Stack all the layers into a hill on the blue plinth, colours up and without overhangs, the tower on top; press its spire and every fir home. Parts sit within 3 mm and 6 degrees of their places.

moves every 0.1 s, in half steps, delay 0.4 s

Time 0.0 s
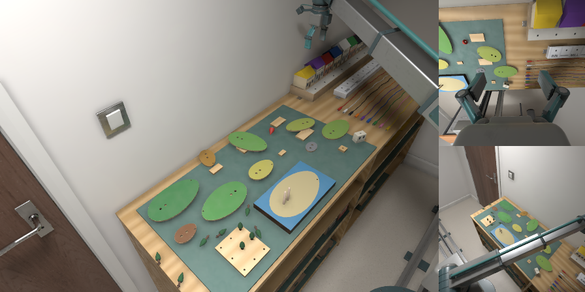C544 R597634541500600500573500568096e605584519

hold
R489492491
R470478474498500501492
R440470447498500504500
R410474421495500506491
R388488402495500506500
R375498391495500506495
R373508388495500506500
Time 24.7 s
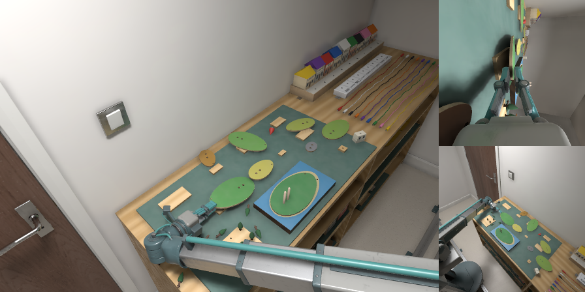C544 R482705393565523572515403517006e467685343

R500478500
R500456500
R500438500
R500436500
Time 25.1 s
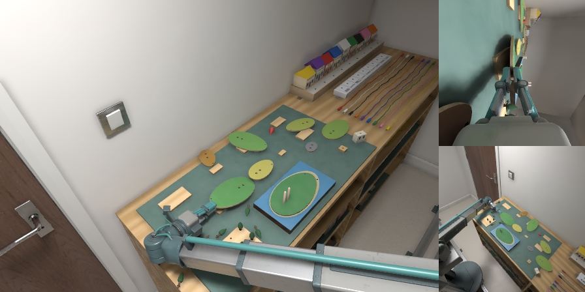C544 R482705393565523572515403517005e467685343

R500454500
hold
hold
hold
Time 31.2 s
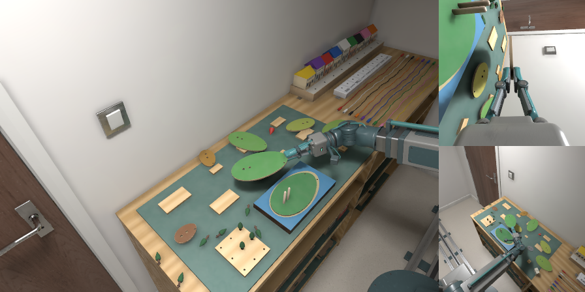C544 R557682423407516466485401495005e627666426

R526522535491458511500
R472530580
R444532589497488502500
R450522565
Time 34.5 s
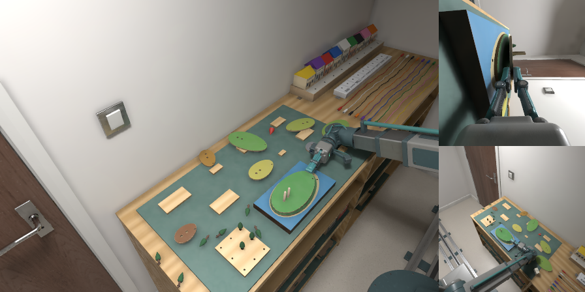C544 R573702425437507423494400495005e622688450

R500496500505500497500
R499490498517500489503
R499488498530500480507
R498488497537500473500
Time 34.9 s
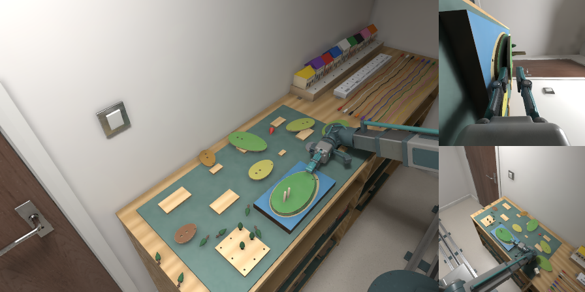C544 R573702425437507423494400495013e622688450

R498494497541500467500
R497496495542500466500
R497500495544500465503
R496502493544500465500
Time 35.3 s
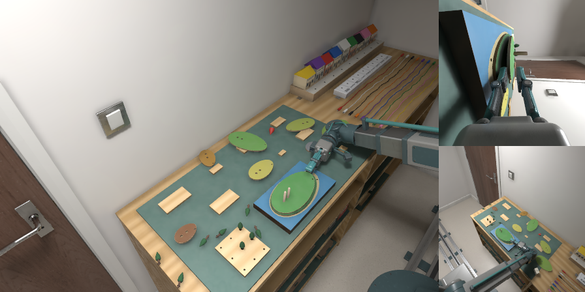C544 R573701425438520424487402485020e622679449

R494506495544500465500
R493506493542500466500
R497506495539500469500
R501504502531500474500
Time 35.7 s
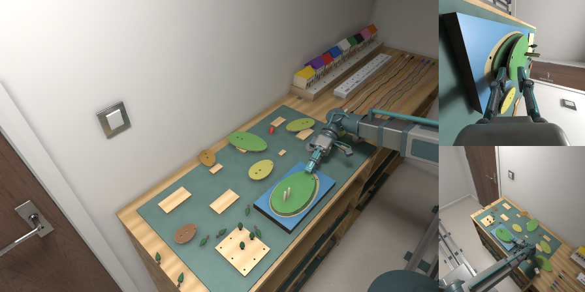C544 R572700424445550433468414461023e618664442

R504504507522502483500
hold
R502500503505500497500
R500500500
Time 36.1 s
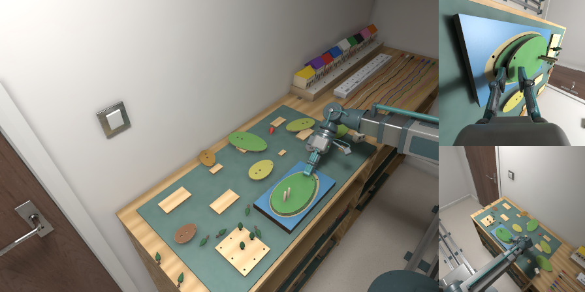C544 R571701423456572447454431444023e613656436

hold
hold
R497478509499504503500
R486454519498510508503
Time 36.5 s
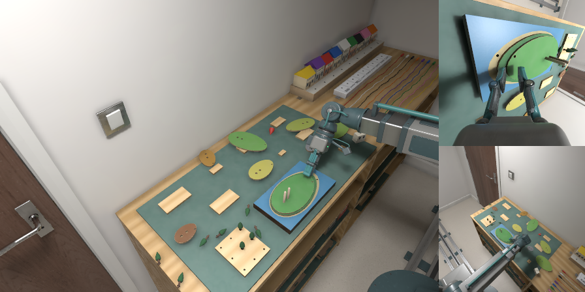C544 R572702424462580454449441438023e611652433

R448432530493524522500
R409422537488540535506
R381414545481552544500
R375408554479558548500
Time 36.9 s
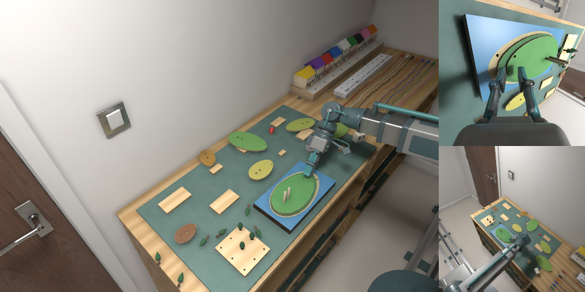C544 R572700425461580455449440438023e612650433

R380400565475560548500
R388396574470562549505
R399392583466564550500
R411390589462564550500
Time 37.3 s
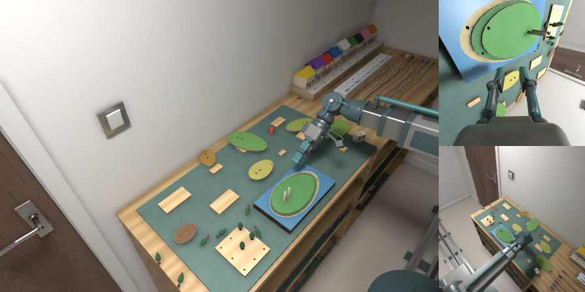C544 R560689430441570460449429451029e611647435

R426394598458564548500
R441400605452564547504
R456408610448562545500
R469418611445560544500
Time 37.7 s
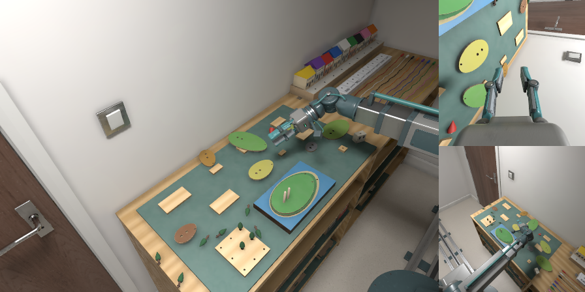C544 R540671442414545477459411481034e607644438

R483430611442558542500
R492444609440558540504
R501458608438556540500
R509472605437554538500
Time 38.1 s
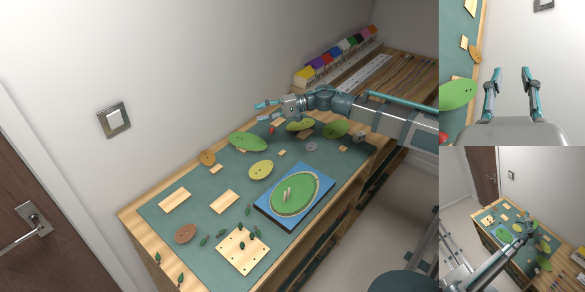C544 R529654459401516503484403517038e603643440

R515490601434552538500
R522506596433550536504
R525522587430550533500
R528534580429548531500
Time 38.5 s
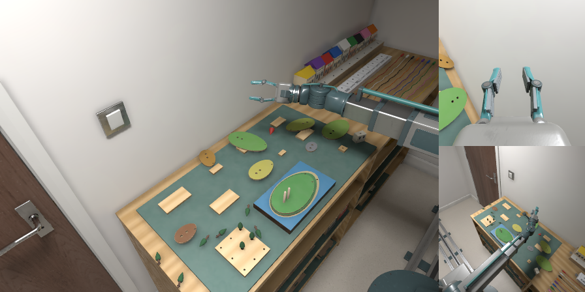C544 R527642480407498537522417552042e597642442

R529548567428548529500
R529558557428546529503
R526570543427544528500
R526580531426544526500
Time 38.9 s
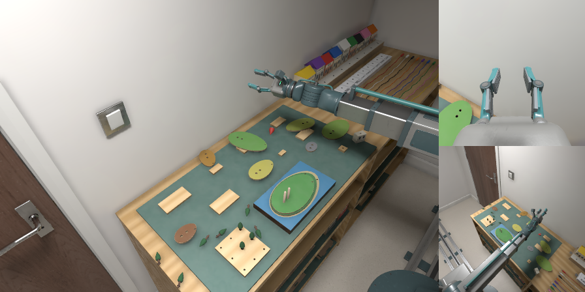C544 R530643495420499560551445567046e594642443

R523590516424544523500
R520596501421542519504
R516600484422542517500
R514602467421540515500
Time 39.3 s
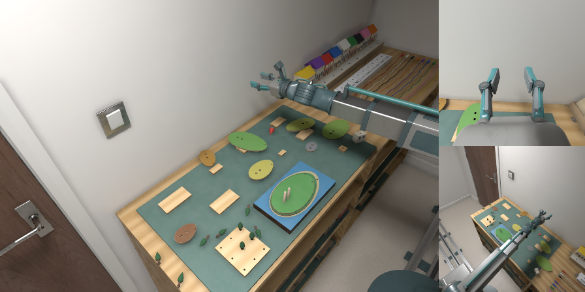C544 R535653506440519578578491562049e587642445

R510602450420540511500
R507602435418538507500
R503596418417536506500
R498592405416534504500
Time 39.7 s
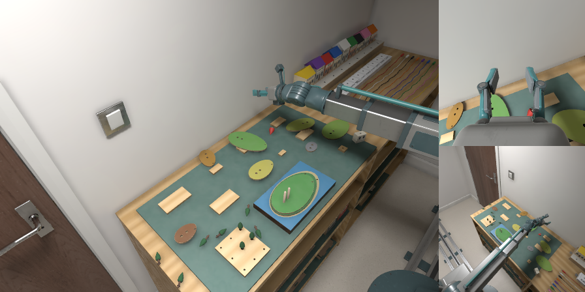C544 R538668506454544577589521541053e584642446

R495582390415532500500
R491576383418528497500
R488566397430522497500
R488558419447516497500
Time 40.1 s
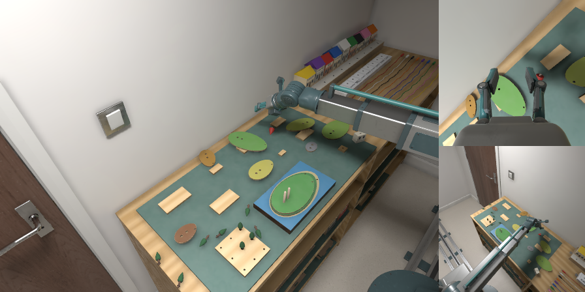C544 R540687494467578554592539500053e577642448

R492538452469508497500
hold
R499506496494500499500
hold
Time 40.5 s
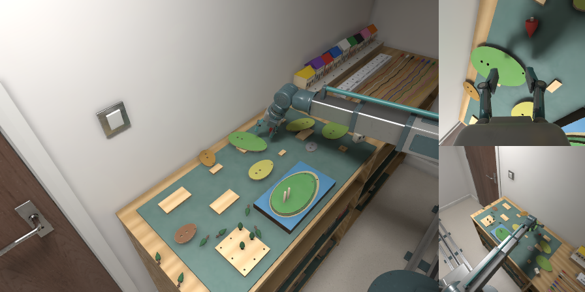C544 R538700476473594519590532469053e572646449

hold
hold
R500500500
R498502501
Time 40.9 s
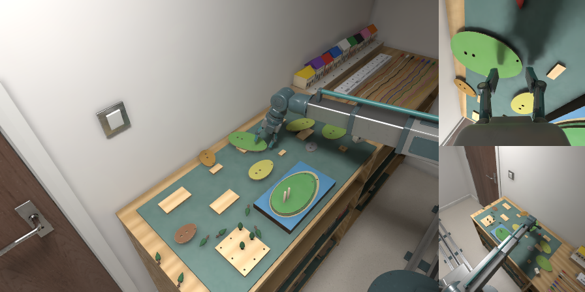C544 R537703472475596510589527464053e571647450

R497514502
R495528503
R492534506
R490532507501500502500
R487518506504500509500
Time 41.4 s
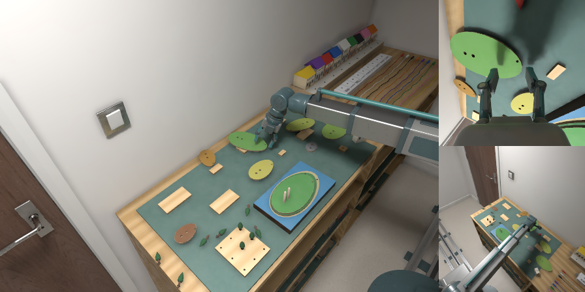C544 R537704472475596510589527464053e571648450

R491506504507500517500
R497496502512500528500
R502490499515500540500
R506488498520500547500
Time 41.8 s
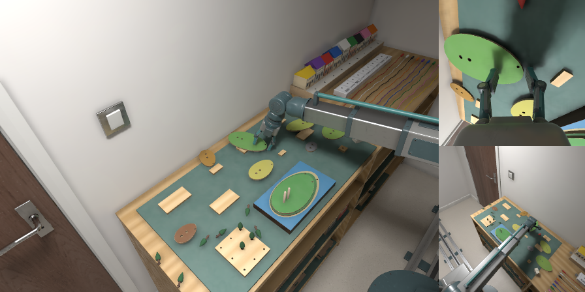C544 R535709473473596511589529464053e570652451

R508488497519500550500
R509488496519500550500
R509488496519500550500
R509490496520500551500
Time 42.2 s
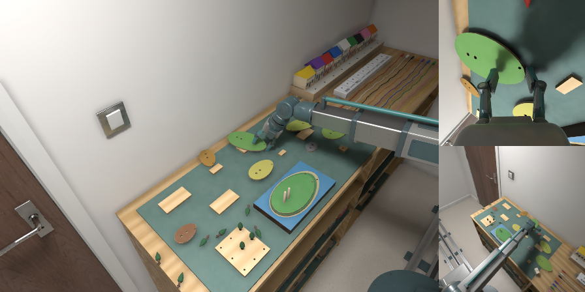C544 R535709473458589517583545467053e576654448

R509492496519500550500
R506494498518500544500
R501496502514500534500
R495496506510502522500
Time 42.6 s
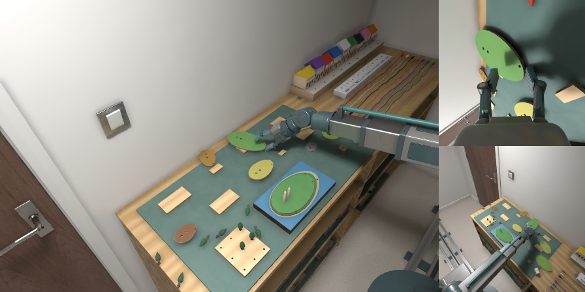C544 R536707472434571526566571474053e590661442

R490498507507502514500
hold
R494500502
hold
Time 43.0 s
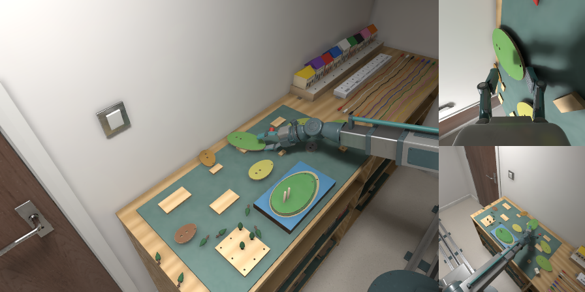C544 R537706472419549532545587482053e601671437

hold
hold
R502496499504498509496
R503492498507498517479
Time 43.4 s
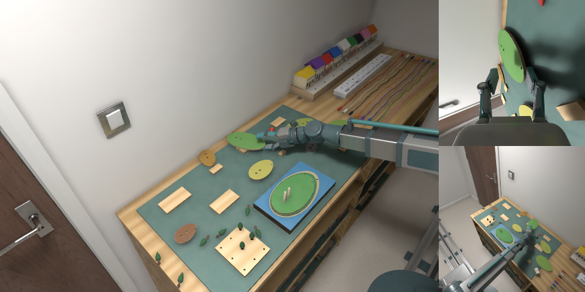C544 R536705473417545534542589483053e600673437

R507492496509498523500
R509496496509500523469
R509500496507500522500
R509502499508502519500
R506500498506500515500
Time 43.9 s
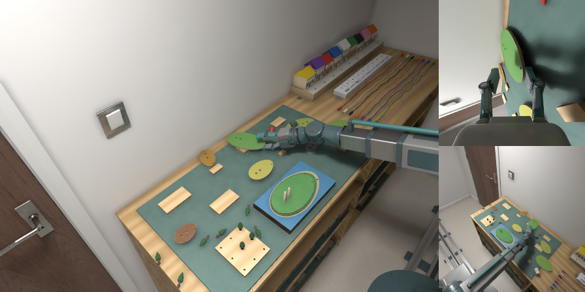C544 R536705472415540534537592486039e602675437

hold
hold
hold
hold
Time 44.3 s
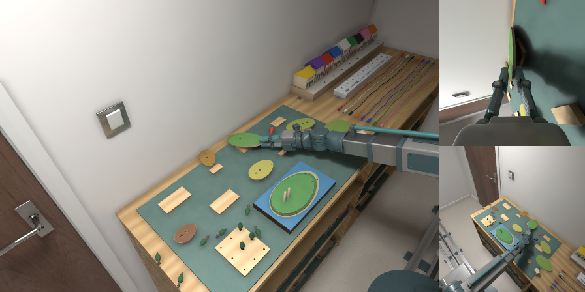C544 R537705472411529536526596489014e605680435

R498500501500500500486
hold
hold
R500500500
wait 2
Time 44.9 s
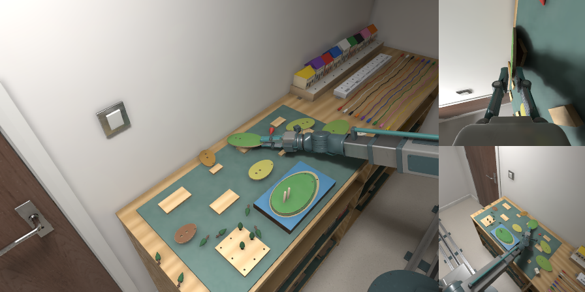C544 R538705472410524536523597491014e606682435

hold
hold
hold
hold
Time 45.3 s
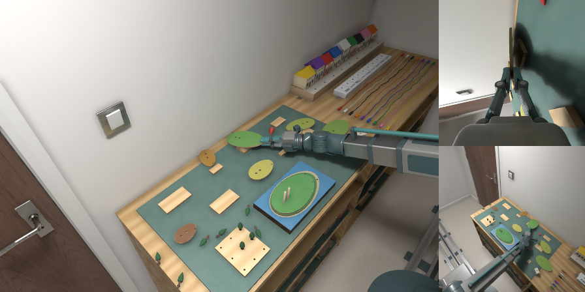C544 R538705472410524536523597491005e606682435

R500476500
R502450496500498500500
R509426484499484503500
R518418466499468506500
R530426448498452508500
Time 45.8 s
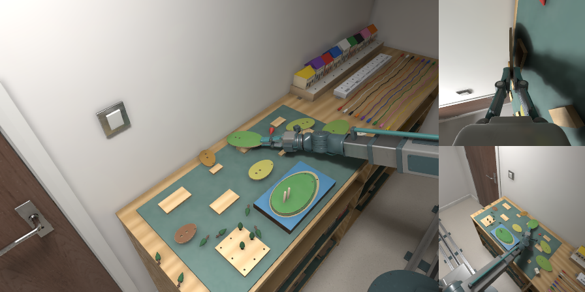C544 R538704472410525536523597491005e606681435

R540442434497442509500
R546458425496438512500
R548470421496436512500
R549478419496436512500
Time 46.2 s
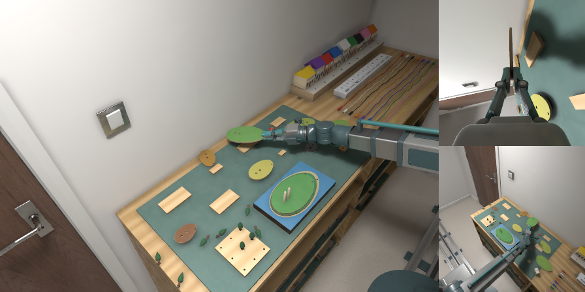C544 R540691467405523522522597493005e611671438

R551482419496436512500
R550486417496436512500
R553492418496436512500
R554496415496436512500
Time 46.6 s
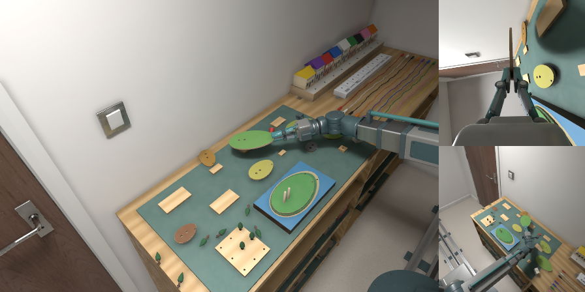C544 R547686456402518490518598498005e617669442

R555500417496436512500
R555506417496436512500
R554512420496436512500
R548524429497446509500
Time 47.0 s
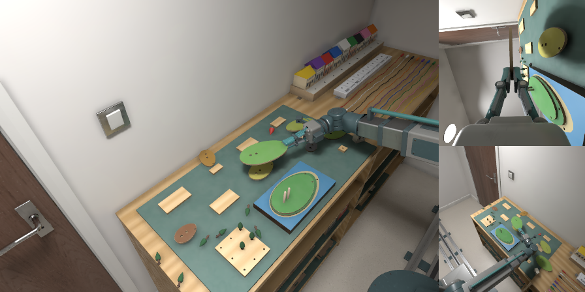C544 R557683440414510451511599502005e620671449

R540532441497456509500
R525526462
R511516480499486503500
hold
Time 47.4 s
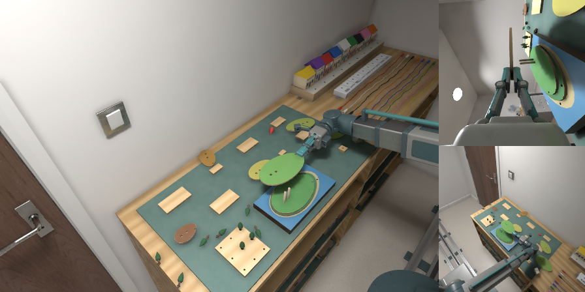C544 R566685426436504423504600502005e617675451

hold
R500500500
R500500500498500501500
hold
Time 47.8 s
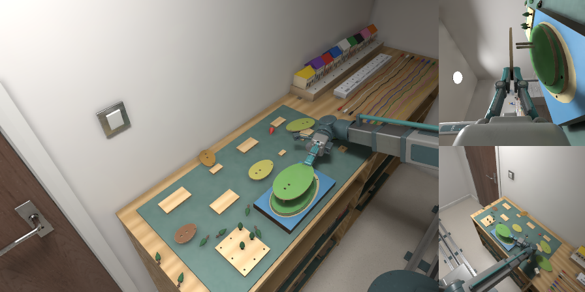C544 R569689421445503416502600502005e615679450

hold
R503506501
R503514501
R503520501499500498500
R500520500
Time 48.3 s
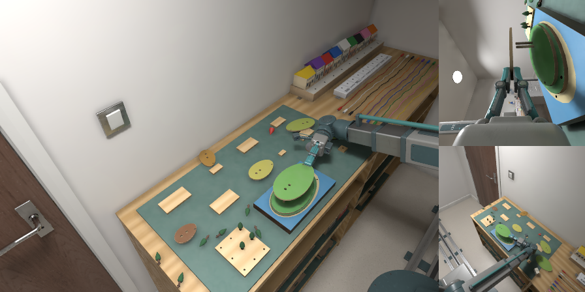C544 R569689421446502416501600502005e615679450

R500516500
R500508500
hold
hold
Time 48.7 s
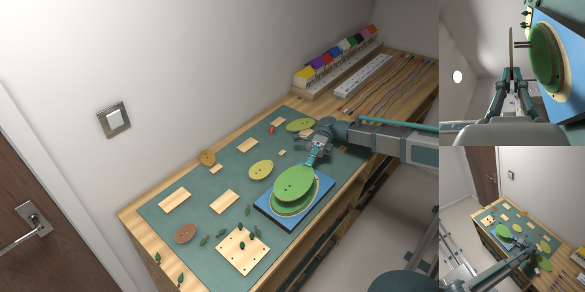C544 R569690421446502416501600502005e615681451

R500514500503500498500
R500528500507500496500
R500538500508500494500
R500538500509500496500
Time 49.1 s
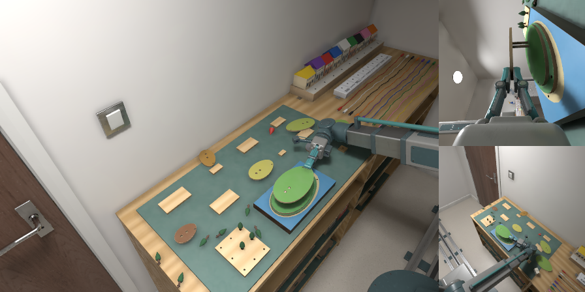C544 R569692421446502416502600501005e615682451

R500526500
R500514500
hold
hold
